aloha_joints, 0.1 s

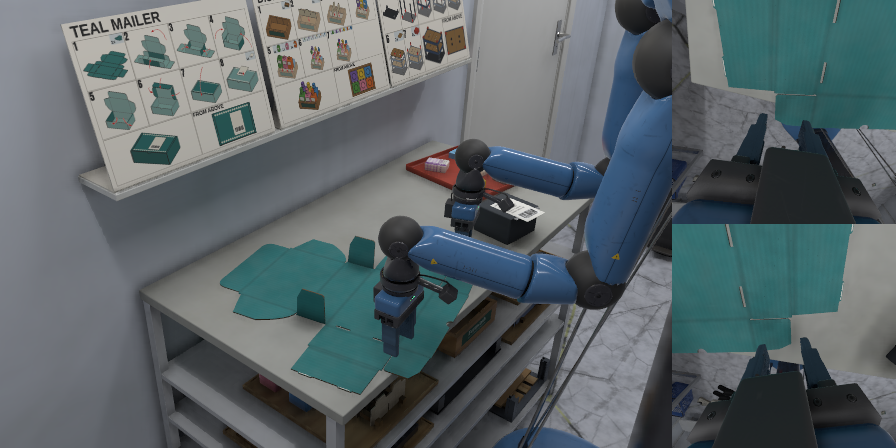R joints -17 -8 114 4 -104 21, 367 -113 75, 0 7 -100, -5 -100 -7, 46. L joints 8 1 104 4 -107 -24, 432 251 75, -2 -6 -100, -29 -95 7, 46. Torso joints 769. Base. Camera 259 1201 840, 26 -84 -48, -95 -30 0
[0.138, 0.020, 1.812, 0.063, -1.863, -0.417, 0.49, -0.297, -0.145, 1.984, 0.066, -1.819, 0.368, 0.49, 0.769, 0.000, 0.000, 0.000]

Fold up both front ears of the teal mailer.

[0.135, 0.016, 1.719, 0.062, -1.764, -0.428, 0.49, -0.302, -0.148, 1.888, 0.064, -1.720, 0.372, 0.49, 0.769, 0.000, 0.000, 0.000]
